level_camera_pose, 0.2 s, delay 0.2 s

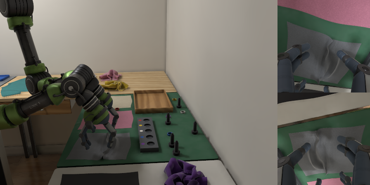R -158 459 753, -1 100 -1, -100 -1 6, 61, tips 0 -40 145, 12 39 147, -12 39 147. L -161 459 889, -1 100 1, 99 1 14, 63, tips 0 40 145, 12 -39 147, -12 -41 147. Base. Camera 509, -1 33 94, 100 2 0
R460615438499600499400499506061t500500500i500500500m500500500 L460615472499600501599501514063t500500500i500500500m500500500 B500500500

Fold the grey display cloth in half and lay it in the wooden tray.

R460617439499600499400499506060i500499500m500499500 L460617472499600500599501514060t500499500i500501500m500503500
